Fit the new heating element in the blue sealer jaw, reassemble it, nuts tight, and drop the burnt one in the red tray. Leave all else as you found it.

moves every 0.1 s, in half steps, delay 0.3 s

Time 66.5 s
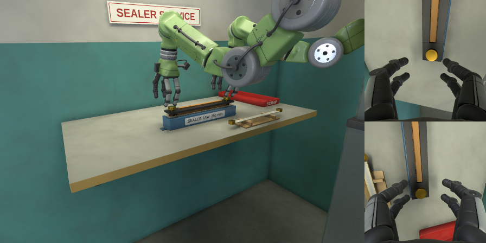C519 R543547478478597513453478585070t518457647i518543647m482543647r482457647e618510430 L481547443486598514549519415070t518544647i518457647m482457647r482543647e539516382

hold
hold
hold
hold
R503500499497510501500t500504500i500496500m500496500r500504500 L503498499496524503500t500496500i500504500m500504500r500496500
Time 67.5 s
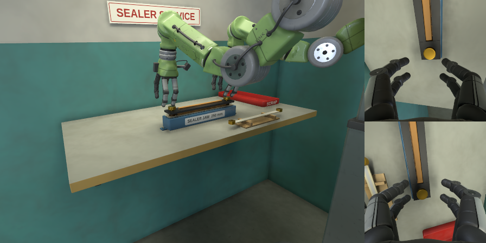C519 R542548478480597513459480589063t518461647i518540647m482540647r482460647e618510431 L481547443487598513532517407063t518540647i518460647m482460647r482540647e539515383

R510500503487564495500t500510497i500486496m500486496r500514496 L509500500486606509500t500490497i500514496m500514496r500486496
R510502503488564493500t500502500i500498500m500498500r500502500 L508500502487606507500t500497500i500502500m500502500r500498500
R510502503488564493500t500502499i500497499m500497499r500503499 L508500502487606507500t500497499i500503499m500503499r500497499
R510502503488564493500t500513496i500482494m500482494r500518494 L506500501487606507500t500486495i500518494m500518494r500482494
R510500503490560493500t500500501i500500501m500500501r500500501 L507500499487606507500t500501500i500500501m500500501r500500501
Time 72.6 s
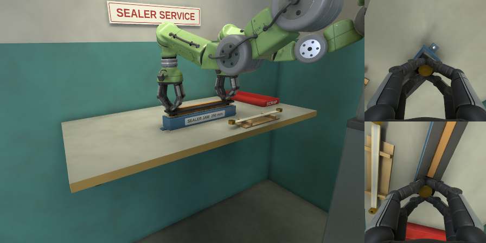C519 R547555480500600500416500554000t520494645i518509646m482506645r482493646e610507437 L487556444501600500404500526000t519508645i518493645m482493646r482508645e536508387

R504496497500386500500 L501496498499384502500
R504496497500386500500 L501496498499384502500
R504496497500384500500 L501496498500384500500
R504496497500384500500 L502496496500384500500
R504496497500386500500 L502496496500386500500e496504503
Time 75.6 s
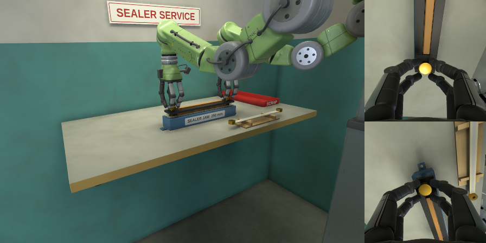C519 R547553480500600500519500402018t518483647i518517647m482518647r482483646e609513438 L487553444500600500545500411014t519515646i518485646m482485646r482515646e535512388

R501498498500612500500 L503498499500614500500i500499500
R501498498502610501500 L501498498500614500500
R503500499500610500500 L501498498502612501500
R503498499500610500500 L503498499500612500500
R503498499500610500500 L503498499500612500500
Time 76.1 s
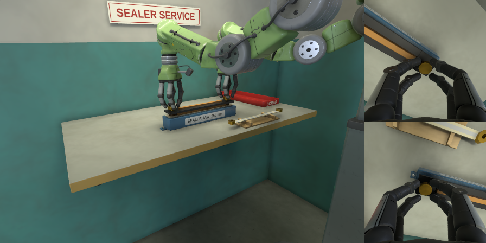C519 R547553480500600500432500426018t518483647i518517647m482517647r482483646e609508437 L487553444500600500455500411017t518516647i518484647m482483646r482516646e536508387

R501498498502612501500 L503498499500614500500
R503500499502610501500 L501498498500612500500
R501498498499610502500 L501498498500612500500
R501498498499612502500 L501498498502614501500
R503498499500610500500e500490500 L503498499502612501500
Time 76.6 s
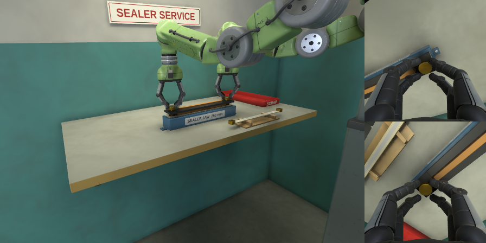C519 R547553480500600500404500530018t518483647i518517647m482517647r482483646e610503437 L487553444500600500400500505017t518516647i518483647m482483646r482516646e536504386

R503500499500610500500 L504500497500612500500
R501498498500610500500 L503498499500612500500
R504500497500612500500e500490500 L503498499500614500500e500494500
R503498499502612501500 L503498499502614501500
R503498499500610500500 L501500498500612500500e500504500
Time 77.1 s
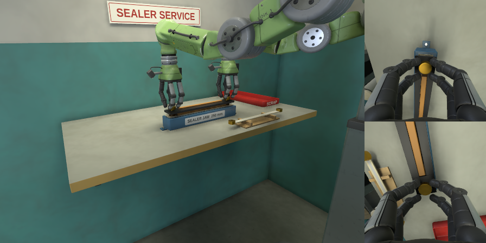C519 R547553480500600500475500597018t518483647i518517647m482517647r482483646e611498437 L487553444500600500454500589017t518516647i518483647m482483646r482516646e537499386

R501498498500608500500e499490502 L501498498500612500500e498506504
R503506499500590500500 L501498498500614500500
R503512499500564500500t500504500i500497500m500497500r500502500 L503500499500610500500t500497500i500503500m500502500r500498500e500500500
R503508499500536500500t500506500i500495500m500495500r500505500 L503504499500592500500t500495500i500505500m500504500r500496500
Rt500506500i500494500m500495500 L503510499502568501500t500495500i500505500
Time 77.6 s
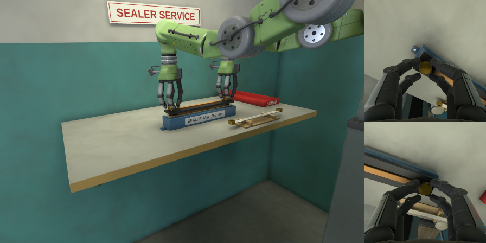C519 R547553480500600500569500573018t518483647i518517647m482517647r482483646e611495436 L487553444501600500554500584017t518516647i518483647m482483646r482516646e537499386

R501498498t500506500i500494500m500494500r500505500 L501506498502538501500t500495500i500505500m500504500r500496500
Rt500502499i500494500m500494500r500505500 L501502498500512500500t500495500i500505500m500504500r500496500
Ri500494500m500494500r500505500 Lt500500499i500505500m500504501
R503500499500496500500t500500499i500493499m500500499r500506500 L503500499500494500500t500498499i500503499m500501500r500498500
R501500498500472500500r500506500 L503500499500472500500t500495497i500507496m500506497r500494497
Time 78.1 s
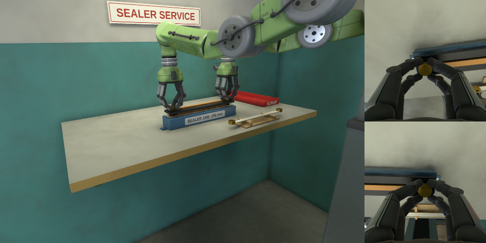C519 R547555480500600500583500555007t518489647i518512647m482512647r482487647e611495436 L487555444500600500593500537008t519511647i518488647m482487646r482513646e537498386

R501500498500444500500t500503499i500495498m500495498r500504498 L501500498500444500500t500493498i500508496m500508496r500492497
R501498498500416500500t500506498i500491496m500489497r500508496 L501498498500416500500r500493497
R503498499500398500500t500509496i500485493m500484494r500512493 L503498499500398500500
R501498498500390500500m500487495r500513494 L503498499500390500500i500506497
R502498496500388500500i500485493 L503496499500388500500t499495498i500508497m500507497r500493497
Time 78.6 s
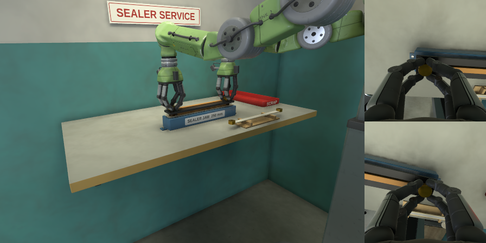C519 R547555480500600500564500577004t519489647i518509648m482510647r482490648e611496436 L487555444501600500579500561000t519508646i518492646m482490646r482510646e537499386

R502498496499388502500m500488495 L502496496500388500500t499494497i500509496m500509496r500492496
R502498496499388502500 L503496499499390502500
R502498496500390500500 L503496499499390502500i500509496
R502498496500390500500 L503496499500388500500
R504498497500388500500 L503496499500388500500
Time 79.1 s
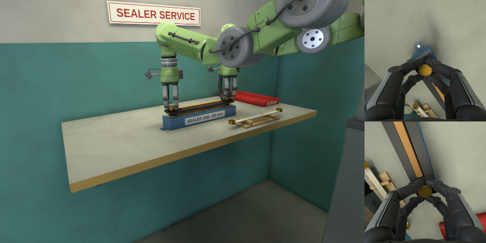C519 R547555480500600500469500595001t519491646i518508647m482507646r482492646e611499436 L487555444501600500489500599000t519507646i518492646m482490646r482509645e537504386

R504498497500388500500e496522503 L503496499500390500500e497506505
R504498497500388500500 L503496499502388501500
R504498497498390499500 L503496499500388500500
R504498497498388499500 L503496499500388500500
R504498497500388500500 L503496499500390500500
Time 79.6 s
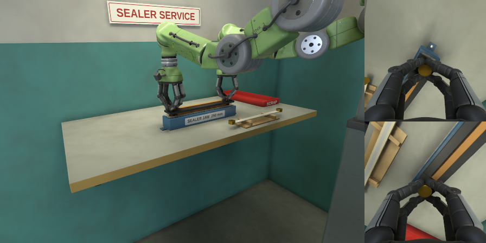C519 R547555480500600501402500522001t519491646i518508647m482506646r482492646e611504437 L487555444500600500409500543000t519507646i518492646m482490645r482509645e536508387

R505498498500388500500 L503496499500390500500
R505498498500390500500 L503496499500390500500
R504498500500390500500 L503496499500388500500
R504498500500388500500 L501496498500388500500
R504498500500388500500 L501496498500388500500
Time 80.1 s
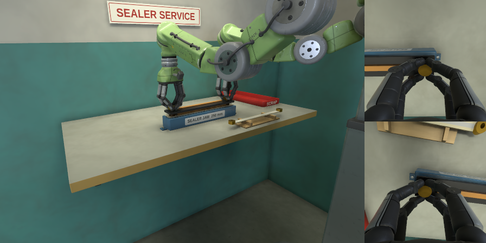C519 R547555480500600500431500428001t519491646i518508647m482506646r482492646e610508437 L487555444500600500417500444000t519507646i518492646m482491645r482509645e536512387

R504498500500388500500 L503496499499388502500e498502504
R504498500502388501500e496504503 L503496499499388502500e499494502
R504498500502390501500 L501496498500390500500
R503498499502390501500 L501496498500390500500e496498503
R502498501500388500500e496506503 L501496498500388500500e499494502
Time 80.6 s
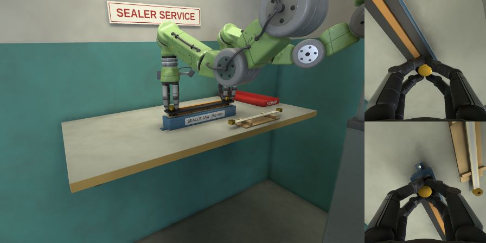C519 R547555480500600499527499404001t519491646i518508647m482506646r482492646e609511438 L487555444500600500506500400000t519507646i518492646m482491645r482509645e535516388

R502496501500388500500 L501496498500388500500
R502496501500392500500 L501496498500392500500
R502498501502410501500 L501496498499408502500
R503498499502432501500 L501496498499432502500
R501498498502462501500 L501496498500462500500
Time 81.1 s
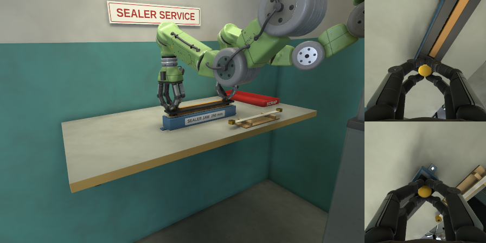C519 R548555480500600499596500473001t519491646i518508647m482506646r482492646e609513438 L487555444501600500588499453000t519507646i518492646m482491645r482509645e535516389

R500498500500486500500
Lt500495498i500508497m500507497r500493498
Lt500494497i500509496m500508496r500492497
Ri500487494
R501494498t499503499i500492496m500494497r500507497 Lt499498499i500505498m500504498r500496498
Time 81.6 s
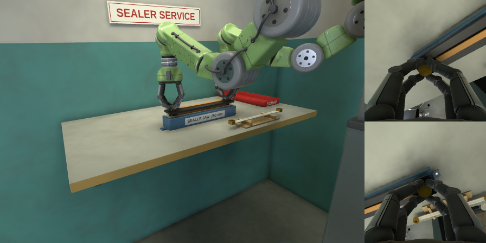C519 R548555480500600500599500515001t519491646i518508647m482506646r482492646e609514438 L487555444501600500600499493000t519507646i518492646m482491645r482509645e534518389

R501492498t499497500i500502498m500504499r500498499 L503492499t499505500i500497500m500497500r500502500
R500492500t499493500i500508499m500510500r500492500 L504490497t499509501i500491501m500493501r500507501
R501490498t499493500i500509499m500510500r500492500 L504490497t500509501i500491501m500492501r500507501
R503490499t500494500i500508500m500509500r500492500 L504492497t500507501i500492501m500493502r500507501
R504496497500506500500t500498500i500504500r500496500 L503496499500504500500t500502500i500497500m500497501r500503500
R503498499500528500500m500501500r500499500 L502498501500530500500r500501500
R503500499500556500500i500499500r500501500 L500498500500562500500
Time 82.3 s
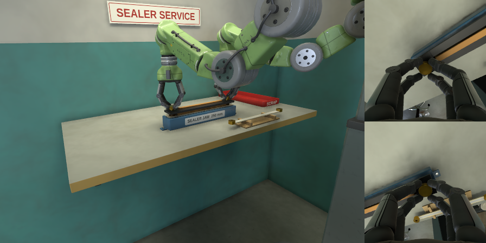C519 R547554480500600500599500515010t518486646i518512646m482512646r482487646e608514438 L487554444501600500600499493010t518514646i518487646m482487646r482513646e534517389

R503500499500584500500 L501498498500590500500
R503500499500602500500 L504498497502608501500
R501498498500610500500 L504498497502616501500m500501500
R503498499500612500500 L504500497500618500500
R503498499500612500500 L501500498500618500500
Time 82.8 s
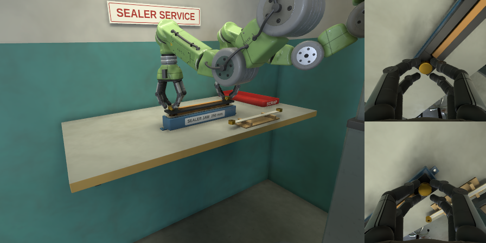C519 R547553480500600500597500476018t518483646i518517646m482518646r482483646e609512438 L487553444501600499589499454019t518517647i518483647m482482647r482518647e534515389

R501498498500612500500 L500498500500618500500
R501498498500612500500 L503498499500616500500
R503498499502610501500e501490498 L503498499500616500500
R504500497500612500500 L503498499500618500500
R501498498500612500500 L503498499502618501500
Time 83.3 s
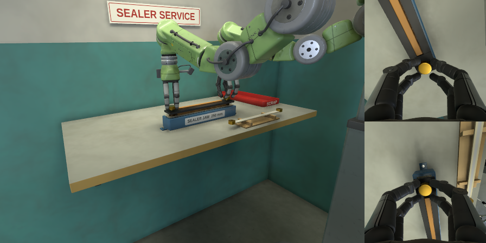C519 R547553480500600500530500405018t518483646i518517646m482517646r482483646e610507437 L487553444500600500500500400018t518517647i518483647m482483647r482518647e535512388

R503500499500612500500 L503500499502618501500
R503498499500612500500 L501498498500618500500
R503498499500612500500 L501498498499618502500
R503498499500612500500 L501498498501618503500
R501500498500612500500 L503498499500618500500
